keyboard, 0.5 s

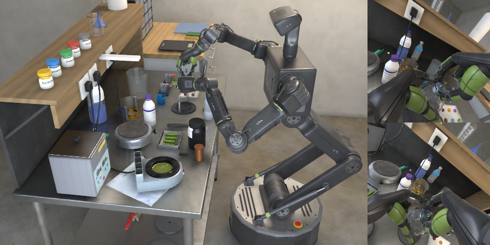R -6 852 1850, -8 100 -4, -99 -8 12, 24, tips 15 27 124, 24 67 125, 6 66 125, -10 43 56, -22 42 51. L -13 889 1836, -1 42 91, 100 0 1, 96, tips 15 12 123, 23 -105 124, 6 -106 125, -10 -41 66, -21 -39 60. Base. Camera 1873, -1 52 85, 100 2 0

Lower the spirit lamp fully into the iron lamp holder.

R> x15
